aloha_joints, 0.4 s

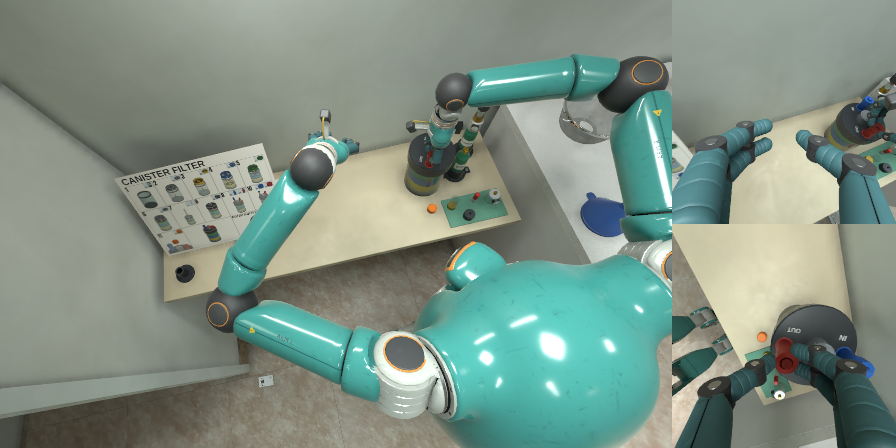R joints 108 45 -89 91 104 -81 90, 477 -73 231, 3 -3 -100, 92 -40 4, 15, tips 0 -16 145, 12 15 146, -12 17 146. L joints 65 68 -26 119 -108 76 -58, 522 179 367, 65 -36 -67, -49 -87 0, 25, tips 0 22 145, 12 -20 146, -12 -20 147. Torso joints 484. Base. Camera 73 285 988, 38 -5 -93, -33 -94 -8
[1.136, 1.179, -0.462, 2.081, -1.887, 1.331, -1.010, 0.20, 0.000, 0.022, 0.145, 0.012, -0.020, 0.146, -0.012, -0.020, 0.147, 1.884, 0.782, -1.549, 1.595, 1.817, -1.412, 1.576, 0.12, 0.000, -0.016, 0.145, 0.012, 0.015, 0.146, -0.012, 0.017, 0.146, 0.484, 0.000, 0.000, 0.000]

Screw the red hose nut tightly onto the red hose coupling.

[1.140, 1.180, -0.461, 2.081, -1.887, 1.333, -1.009, 0.20, 0.000, 0.021, 0.146, 0.012, -0.021, 0.146, -0.012, -0.020, 0.147, 1.933, 0.761, -1.626, 1.546, 1.891, -1.389, 2.477, 0.00, 0.000, 0.002, 0.137, 0.012, 0.001, 0.141, -0.012, -0.003, 0.138, 0.483, 0.000, 0.000, 0.000]
